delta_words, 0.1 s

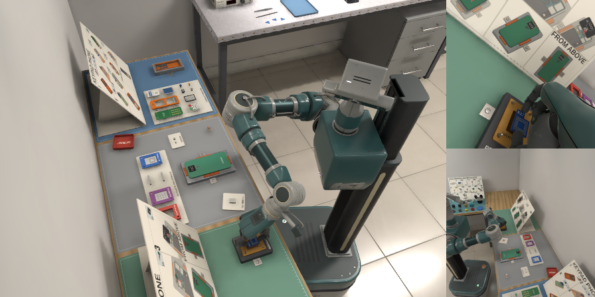R 95 1061 530, 0 100 -1, -94 0 -33, 19, tips 16 23 106, 17 69 108, 6 45 64, -10 43 57, -22 41 52. Base. Camera 1094, 0 76 65, 100 -1 0

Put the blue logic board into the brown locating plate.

R left 1 down 3 close 15t499502499i501495498m500500500r500500500l501499501 B500500500
